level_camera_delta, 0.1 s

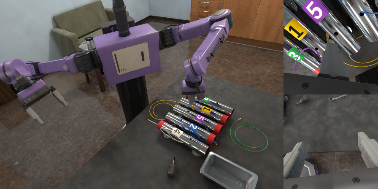R -394 428 444, 57 71 -42, -59 0 -81, 94. L 162 599 609, 1 99 12, -100 0 7, 0. Base. Camera 737, -9 65 75, 99 13 0

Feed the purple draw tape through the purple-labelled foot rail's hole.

R500500500 L487513512500476500500 B500500500
